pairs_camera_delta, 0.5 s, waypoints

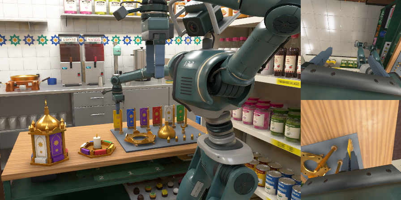R -212 79 1753, 0 98 18, -33 -17 93, 3. L 10 -73 667, 1 98 19, -17 -18 97, 110. Base. Camera 538, -1 -98 -19

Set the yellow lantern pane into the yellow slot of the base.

R: position x=-10 y=-53 z=-33 rotation rx=+0.0 ry=-2.4 rz=-0.4 grip=-2 | base forward=+0 left=+0 turn_left=+0.0
